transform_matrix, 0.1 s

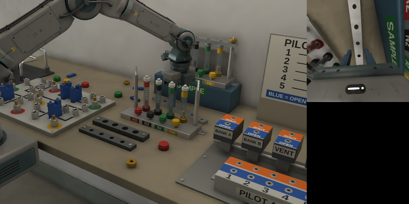R 622 -324 886, 0 0 -100, 95 -30 0, 40. Base. Camera -357 -849 1369, 77 49 -40, 55 -83 3
matrix: 0.304 0.953 0.002 0.622 0.953 -0.304 -0.004 -0.324 -0.003 0.003 -1.000 0.886; gripper: 0.040
base: 0.000 0.000 0.000

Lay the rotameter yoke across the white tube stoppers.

matrix: 0.304 0.953 0.002 0.622 0.953 -0.304 -0.004 -0.324 -0.003 0.003 -1.000 0.881
